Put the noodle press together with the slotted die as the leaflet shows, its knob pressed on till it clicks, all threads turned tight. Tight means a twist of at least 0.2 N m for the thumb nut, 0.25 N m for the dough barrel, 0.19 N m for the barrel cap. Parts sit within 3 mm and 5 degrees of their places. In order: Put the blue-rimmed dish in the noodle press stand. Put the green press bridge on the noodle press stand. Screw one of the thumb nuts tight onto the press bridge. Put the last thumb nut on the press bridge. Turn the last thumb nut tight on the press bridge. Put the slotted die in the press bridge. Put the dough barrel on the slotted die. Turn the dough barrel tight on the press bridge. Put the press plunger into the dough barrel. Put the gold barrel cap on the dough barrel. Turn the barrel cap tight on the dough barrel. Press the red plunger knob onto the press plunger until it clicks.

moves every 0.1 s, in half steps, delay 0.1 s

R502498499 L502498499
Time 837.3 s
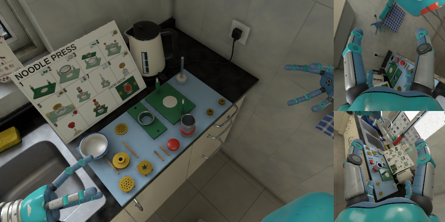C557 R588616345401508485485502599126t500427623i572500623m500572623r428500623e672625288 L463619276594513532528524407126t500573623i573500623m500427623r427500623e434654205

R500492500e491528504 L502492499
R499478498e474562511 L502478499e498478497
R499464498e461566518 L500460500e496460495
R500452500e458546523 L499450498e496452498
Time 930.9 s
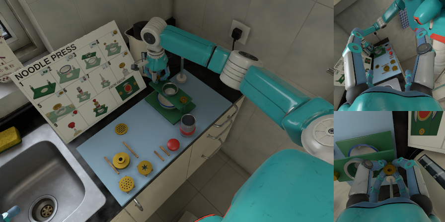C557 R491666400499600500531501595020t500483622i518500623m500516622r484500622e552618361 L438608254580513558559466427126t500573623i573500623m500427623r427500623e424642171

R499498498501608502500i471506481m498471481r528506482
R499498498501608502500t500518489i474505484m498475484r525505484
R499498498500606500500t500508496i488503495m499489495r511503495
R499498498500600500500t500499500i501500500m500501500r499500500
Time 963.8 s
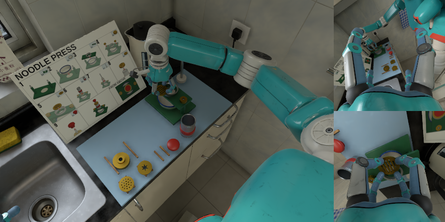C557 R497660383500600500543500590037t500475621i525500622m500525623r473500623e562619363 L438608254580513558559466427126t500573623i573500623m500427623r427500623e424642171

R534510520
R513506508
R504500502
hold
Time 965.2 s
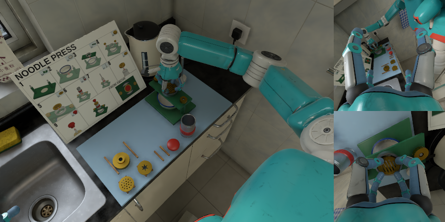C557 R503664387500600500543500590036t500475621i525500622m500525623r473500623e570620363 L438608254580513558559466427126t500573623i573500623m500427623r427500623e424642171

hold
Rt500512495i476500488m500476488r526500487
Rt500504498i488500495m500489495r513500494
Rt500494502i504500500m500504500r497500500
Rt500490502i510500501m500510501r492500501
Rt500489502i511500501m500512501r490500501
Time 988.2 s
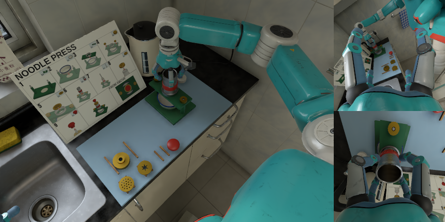C557 R503650386500600500402500480057t500465623i535500623m500535623r465500623e571603368 L438608254580513558559466427126t500573623i573500623m500427623r427500623e424642171

R502496499499380498500
R502498499499382498500
R500498500499382498500
R500496500498384501500t500503501i496500500m500497501r503500501
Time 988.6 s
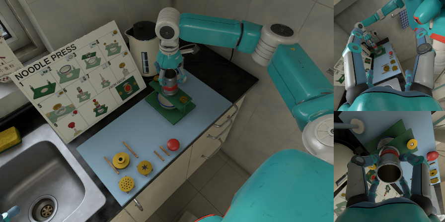C557 R503650386500600500454500411057t500465623i535500623m500535623r465500623e571602368 L438608254580513558559466427126t500573623i573500623m500427623r427500623e424642171

R500496497498406501500t500504500i495500500m500496500r504500500
R503498498500434500500t500504500i495500500m500496500r504500500e501490502
R502498499500464500500t500505500i495500500m500495500r505500500
Rt500505500i495500500m500495500r505500500
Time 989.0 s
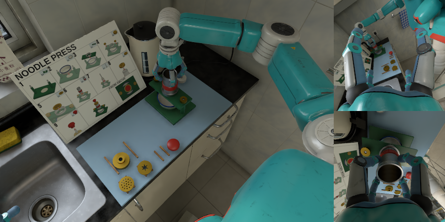C557 R503650386500600500522500402051t500468623i532500623m500532623r468500623e572600368 L438608254580513558559466427126t500573623i573500623m500427623r427500623e424642171

Rt500499500i499500500m500498500r499500500
Rt500509497i486500495m500487496r513500496
R500498497500508500500t500519492i473500487m500474488r526500488
R502498499500542500500t500526487i464500480m500465481r535500481
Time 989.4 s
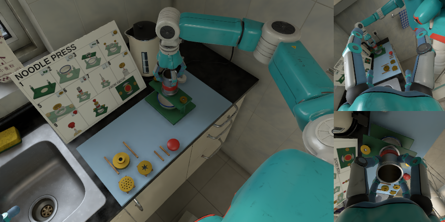C557 R503650386500600500527500404048t500469623i531500623m500530623r469500623e572600368 L438608254580513558559466427126t500573623i573500623m500427623r427500623e424642171

R502496499500580500500t500525488i465500481m500467482
R500496497503600500500
R500496497503602500500i466500482
R500496497500602500500r533500483
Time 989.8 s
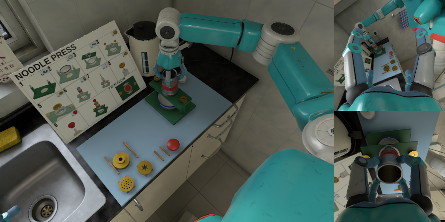C557 R503651386500600500486500401045t500471622i529500622m500529622r471500622e572601368 L438608254580513558559466427126t500573623i573500623m500427623r427500623e424642171

R500496497500602500500
R500496497501602502500
R500496497501602502500e500500500
R500496497501602502500
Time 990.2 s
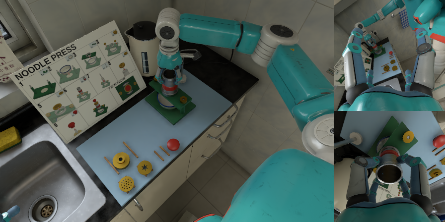C557 R503651386500600500416500446045t500471622i529500622m500529622r471500622e572603368 L438608254580513558559466427126t500573623i573500623m500427623r427500623e424642171

R499496498502602499500
R499496498500604500500
R499496498501602502500
R499496498503602500500
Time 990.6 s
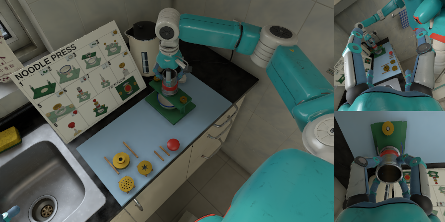C557 R503651386501600500401501511045t500471623i529500622m500529622r471500622e571604368 L438608254580513558559466427126t500573623i573500623m500427623r427500623e424642171

R499496498503602500500
R499496498501602502500e500500500
R499496498501602502500
R499496498501602502500
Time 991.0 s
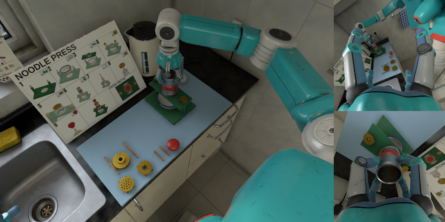C557 R503651386500600500444500583045t500471622i529500622m500529622r471500622e571605367 L438608254580513558559466427126t500573623i573500623m500427623r427500623e424642171

R499496498500598500500
R499496498500574500500
R499496498502548499500
R499496498503536500500
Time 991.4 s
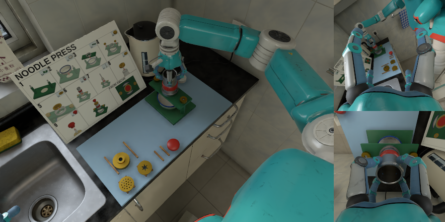C557 R503651386500600499509501600045t500471622i529500622m500529622r471500622e571606367 L438608254580513558559466427126t500573623i573500623m500427623r427500623e424642171

R499496498501534502500
R499496498500534500500
R499496498502534499500
R499496498502534499500
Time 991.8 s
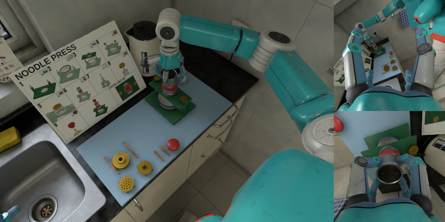C557 R503651386500600500532500595045t500471622i529500622m500529622r471500622e571607367 L438608254580513558559466427126t500573623i573500623m500427623r427500623e424642171

R499496498500534500500
R499496498500534500500
R499496498501534502500e501496502
R499496498503526500500
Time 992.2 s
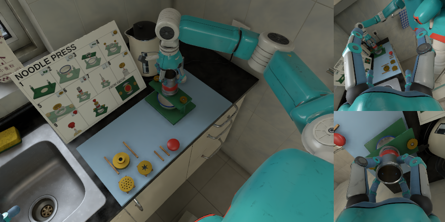C557 R503651386500600500557500582045t500471622i529500622m500529622r471500622e570608367 L438608254580513558559466427126t500573623i573500623m500427623r427500623e424642171

R499496498502516499500
R502498499500496500500
hold
hold
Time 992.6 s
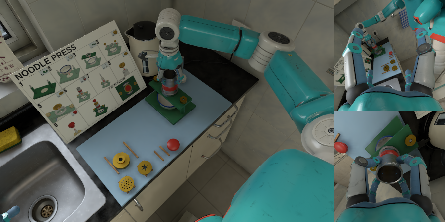C557 R503651386500600500565500576045t500471622i529500622m500529622r471500622e571607367 L438608254580513558559466427126t500573623i573500623m500427623r427500623e424642171

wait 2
R500496500t500516494i477500491m500477491r523500491
Rt500504499i494500499m500494499r506500499
R502494499t500499500i501500500m500501500r499500500
Rt500498500i502500500m500502500r498500500
R500494500t500497500i503500500m500503500r497500500
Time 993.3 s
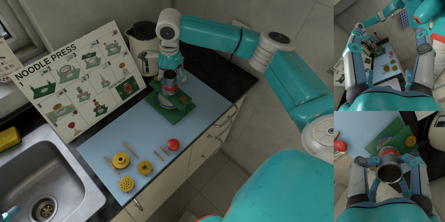C557 R503651386500600500564500577047t500470623i530500623m500530623r470500623e571607367 L438608254580513558559466427126t500573623i573500623m500427623r427500623e424642171

R502490499t500501500i499500500m500499500r501500500
R502480499501500502500t500496500i504500500m500503500r496500500 L502498499
R503466500505498504500t500498500i502500500m500502500r498500500
R506448508515496511500
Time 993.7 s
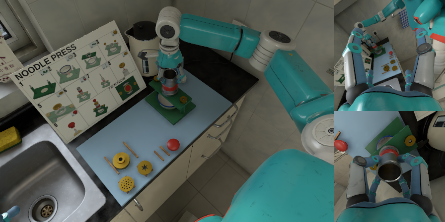C557 R503649386499600500564500577051t500468623i532500623m500532623r468500623e571607367 L438608254580513558559466427126t500573623i573500623m500427623r427500623e424642171

R511438515527494517500i499500500m500499500r501500500
R515448521535492521500t500505499i492500498m500492498r508500498
R518466529539490524500t500503500i497500500m500497500r503500500
R520486535537490520500t500505499i493500498m500493498r507500498
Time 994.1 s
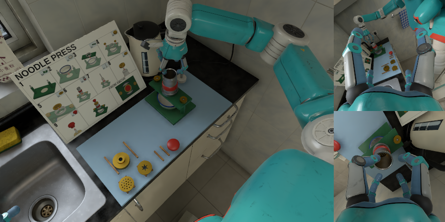C557 R504638390488597519561492579052t500467623i532500623m500532623r467500623e579602368 L438608254580513558559466427126t500573623i573500623m500427623r427500623e424642171

R521502539533490515500t500512497i484500495m500484495r516500495
R520516545526490508500t500500501i499500500m500499500r501500500
R522526548518490502500t500506499i491500498m500492498r509500498
R522530548511490495500t500499502i504500503m500504503r496500503
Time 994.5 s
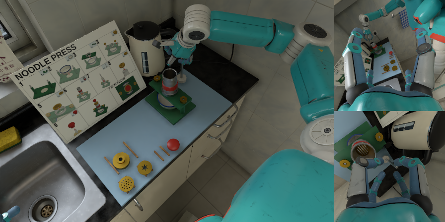C557 R508637398476589539557480580034t500475621i522500620m500522620r478500620e591601366 L438608254580513558559466427126t500573623i573500623m500427623r427500623e424642171

R521530546507490493500t500503499i496500500m500497500r504500500
R519526548506490491500t500510496i487500495m500486495r514500495
R520524545503490488500t500503501i498500502m500498502r502500502
R516520540502492489500i501500502r499500502
